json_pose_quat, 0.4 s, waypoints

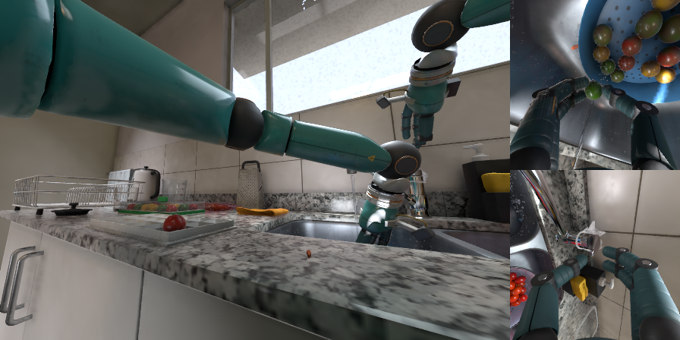R 717 -111 373, 82 0 -57, 57 -1 82, 21, tips 0 -20 145, 12 19 147, -12 19 147. L 659 22 87, 40 25 -88, -83 51 -23, 19, tips 0 18 145, 12 -16 145, -12 -20 147. Base. Head 29 -9. Camera 165 41 227, 86 48 15, 49 -87 0
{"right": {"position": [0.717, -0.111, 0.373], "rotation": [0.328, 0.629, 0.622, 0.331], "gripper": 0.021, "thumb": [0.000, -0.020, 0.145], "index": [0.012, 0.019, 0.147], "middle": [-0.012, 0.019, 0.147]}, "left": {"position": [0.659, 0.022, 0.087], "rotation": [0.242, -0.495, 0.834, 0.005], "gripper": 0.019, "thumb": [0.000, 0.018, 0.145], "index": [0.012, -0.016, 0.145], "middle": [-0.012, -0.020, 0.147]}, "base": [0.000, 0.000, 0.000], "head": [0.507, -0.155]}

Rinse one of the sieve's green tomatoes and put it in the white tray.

{"right": {"position": [0.718, -0.111, 0.372], "gripper": 0.022, "index": [0.012, 0.018, 0.146], "middle": [-0.012, 0.018, 0.146]}, "left": {"position": [0.624, 0.050, 0.117], "rotation": [0.217, -0.502, 0.837, 0.003], "gripper": 0.004, "thumb": [0.000, 0.013, 0.143], "index": [0.012, -0.016, 0.146], "middle": [-0.012, -0.013, 0.145]}}
